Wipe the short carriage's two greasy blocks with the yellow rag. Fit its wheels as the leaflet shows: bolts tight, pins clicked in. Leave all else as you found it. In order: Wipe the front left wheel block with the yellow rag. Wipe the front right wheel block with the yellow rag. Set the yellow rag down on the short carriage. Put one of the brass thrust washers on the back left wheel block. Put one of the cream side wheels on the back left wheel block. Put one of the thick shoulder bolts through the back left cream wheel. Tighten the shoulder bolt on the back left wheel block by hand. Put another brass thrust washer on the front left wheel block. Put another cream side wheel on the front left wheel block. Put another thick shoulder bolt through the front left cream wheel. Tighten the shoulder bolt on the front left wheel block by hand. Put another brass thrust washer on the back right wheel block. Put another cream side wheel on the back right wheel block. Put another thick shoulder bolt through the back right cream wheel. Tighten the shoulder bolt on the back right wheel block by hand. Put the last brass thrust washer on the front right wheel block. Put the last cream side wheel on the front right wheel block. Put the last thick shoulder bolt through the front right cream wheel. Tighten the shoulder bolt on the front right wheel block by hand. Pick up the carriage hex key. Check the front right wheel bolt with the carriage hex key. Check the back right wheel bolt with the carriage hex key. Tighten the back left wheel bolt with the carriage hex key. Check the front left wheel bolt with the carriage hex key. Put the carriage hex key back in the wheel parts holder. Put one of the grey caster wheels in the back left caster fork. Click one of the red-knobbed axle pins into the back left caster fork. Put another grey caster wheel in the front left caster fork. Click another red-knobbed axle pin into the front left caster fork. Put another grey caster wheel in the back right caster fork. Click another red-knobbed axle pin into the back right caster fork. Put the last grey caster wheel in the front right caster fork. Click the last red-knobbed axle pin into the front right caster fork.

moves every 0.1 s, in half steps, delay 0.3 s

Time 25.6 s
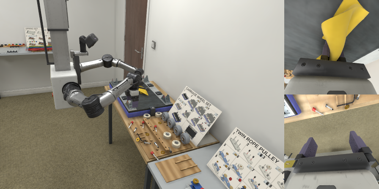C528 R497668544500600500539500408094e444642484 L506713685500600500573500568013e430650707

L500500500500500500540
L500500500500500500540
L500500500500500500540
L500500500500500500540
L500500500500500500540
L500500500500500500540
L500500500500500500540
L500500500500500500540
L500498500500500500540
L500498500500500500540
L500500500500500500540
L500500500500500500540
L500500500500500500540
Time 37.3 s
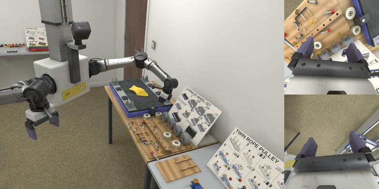C528 R410634416500600500450500414094e331608422 L547676562471595512538500593094e509614617

L481504507496474511500
L465508514494452521500
L454510518495434530500
L449510521498428536500
L449510521501430541500
L461506515502446535500
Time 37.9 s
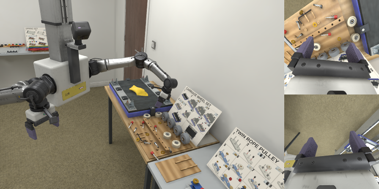C528 R410634416500600500450500414094e331608422 L543677563462592503518504598094e508616622

L474504510502466525500
L489502504502484513500
hold
L500500500
hold
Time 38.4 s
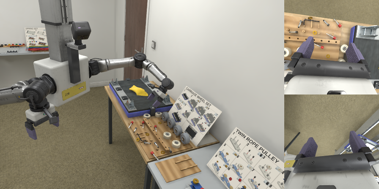C528 R410634416500600500450500414094e331608422 L532679568442579478466502594094e506622637

L500500500498500500460
L504504501493508495460
L508510503486522487460
L513518506478540478500
L517524507471554470500
L521530508468562466460
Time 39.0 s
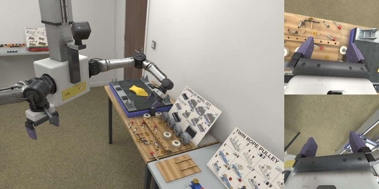C528 R410634416500600500450500414094e331608422 L531680568441577475463501593094e506623638

L521530508468568464463
L523530508468572464500
L523530508471574466500e500508500
L523532510475576467500e500506500
L523530508477578467500e500508500
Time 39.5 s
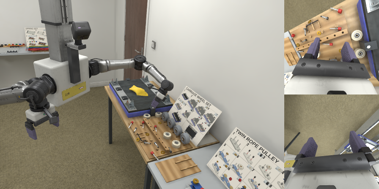C528 R410634416500600500450500414094e331608422 L536686570451585480510528595063e506627639

L523530510479578470500e502512498
L523530510483580471500e500512502
L523530510485582473500e500514502
L523530508488582474500e500512500
L523530508492582474500e500508498
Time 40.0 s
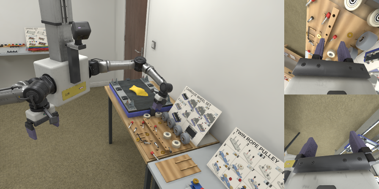C528 R410634416500600500450500414094e331608422 L542695572469594488581533548039e506630639

L523528508494582475500e500504500
L523530508496582477500
L521532508500580480500
L517536507501568482500
L513538506502550486500
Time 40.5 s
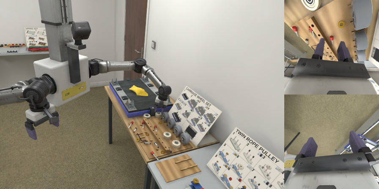C528 R410634416500600500450500414094e331608422 L548702575485599495597514481039e506633638

L507536505501528492500
L504528501501512496500
L502514500
hold
hold
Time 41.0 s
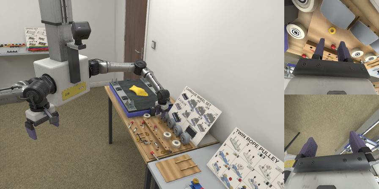C528 R410634416500600500450500414094e331608422 L553712577500600500569500427039e506637637

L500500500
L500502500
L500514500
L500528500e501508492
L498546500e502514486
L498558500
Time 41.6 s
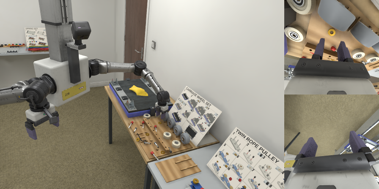C528 R410634416500600500450500414094e331608422 L553714577500600500568500426039e507638637

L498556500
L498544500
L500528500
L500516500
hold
